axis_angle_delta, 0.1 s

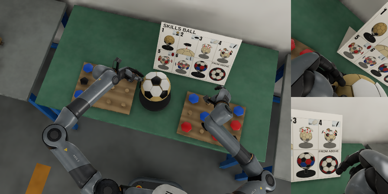R 614 -199 990, 27 33 -91, 78 -62 0, 41, tips 17 7 124, 27 85 125, 6 44 74, -13 40 67. L 655 165 998, -12 -92 -36, -68 -19 71, 6, tips 17 -31 122, 25 -63 124, 6 -44 70, -13 -40 62. Base. Camera 103 66 2334, 32 4 -95, 13 -99 0

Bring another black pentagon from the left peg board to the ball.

right position: 0.0 0.0 0.0; gripper: 4.1; thumb: 0.0 0.1 0.0; index: 0.0 0.0 0.0; middle: 0.0 0.0 0.0; ring: 0.0 0.0 0.0
left position: 0.0 0.1 0.0; gripper: 1.3; thumb: 0.0 0.7 0.1; index: 0.0 -0.5 0.1; middle: 0.0 0.0 0.5; ring: 0.0 0.0 0.4
base: 0.0 0.0 0.0
